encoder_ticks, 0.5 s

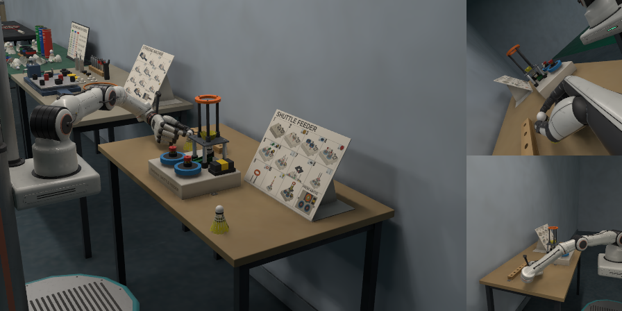R joints -42 83 36 -120 146 150, 700 224 73, 70 -66 -26, -68 -73 1, 10, tips 21 43 177, 22 85 179, 9 62 98, -14 58 87, -31 56 79. Torso joints 444. Base. Camera -409 -1990 875, 49 80 -35, 86 -52 0
1568,2994,2452,678,3709,3750,10,21,43,177,22,85,179,9,62,98,-14,58,87,-31,56,79,444,0,0,2048

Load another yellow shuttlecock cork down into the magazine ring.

1570,2922,2536,672,3707,3694,0,21,48,175,22,81,177,9,62,97,-14,58,86,-30,56,79,444,0,0,2048
